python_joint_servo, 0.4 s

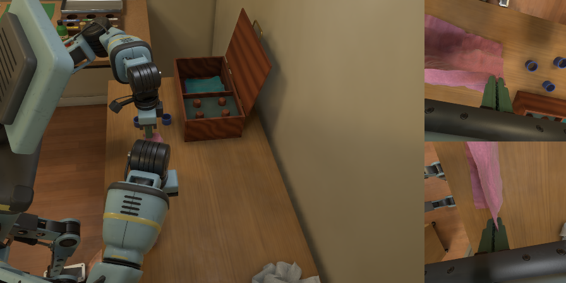R joints 136 36 -79 104 -74 101 -19, 481 -143 212, -1 8 -100, 100 -1 -1, 2. L joints 144 29 -89 100 110 -98 72, 482 107 213, -1 0 -100, 1 100 0, 2. Torso joints 311. Base. Camera 488 -597 959, 18 64 -74, 98 -19 7
right.servo_j([2.366, 0.637, -1.372, 1.814, -1.284, 1.769, -0.328])
right.gripper.move(0.002)
left.servo_j([2.511, 0.506, -1.557, 1.747, 1.922, -1.703, 1.259])
left.gripper.move(0.002)
torso.move(0.311)
base.move(0.000, 0.000, 0.000)

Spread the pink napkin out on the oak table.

right.servo_j([2.322, 0.603, -1.426, 1.700, -1.361, 1.719, -0.431])
right.gripper.move(0.000)
left.servo_j([2.455, 0.469, -1.604, 1.632, 1.850, -1.662, 1.162])
left.gripper.move(0.003)
